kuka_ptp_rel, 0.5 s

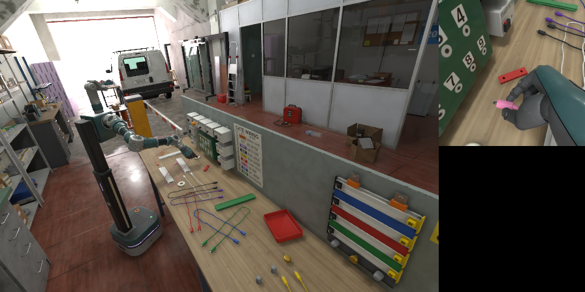R joints -53 67 35 100 -154 63 -35, 349 -657 945, 58 -15 -80, -43 -89 -14, 2, tips 15 35 124, 16 59 126, 7 45 63, -10 42 57, -22 41 51. Torso joints 799. Base. Camera -813 -1711 1763, 74 51 -44, 52 -85 -11

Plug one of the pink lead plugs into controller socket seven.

PTP_REL {A1 0.05, A2 -2.65, A3 5.28, A4 2.21, A5 3.82, A6 3.08, A7 -3.58}
GRIP(0.5)
SET_thumb({thumb_x -0.1, thumb_y -4.7, thumb_z 2.3})
SET_index({index_x -1.0, index_y 4.1, index_z 2.6})
SET_middle({middle_x 0.0, middle_y 0.2, middle_z -1.0})
SET_ring({ring_x -0.4, ring_y 0.9, ring_z -0.9})
SET_torso({t1 -0.9})
